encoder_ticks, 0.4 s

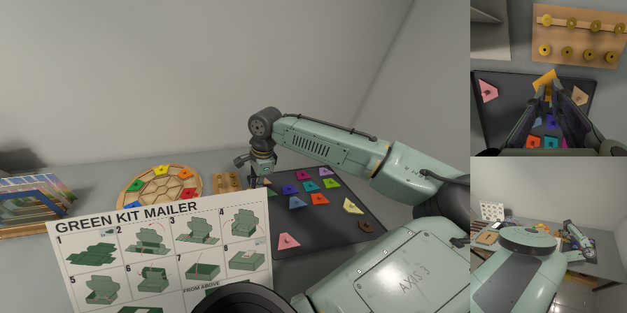R joints 66 108 -82 120 110 -89 124, 630 -21 896, -1 -1 -100, 93 37 -1, 10. Torso joints 608. Base. Camera 240 11 1348, 76 10 -64, 12 -99 0
2795,3275,1119,3412,3294,1040,3455,10,608,0,0,2048

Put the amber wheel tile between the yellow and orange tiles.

2602,3304,1072,3338,3299,1072,3754,0,609,0,0,2048
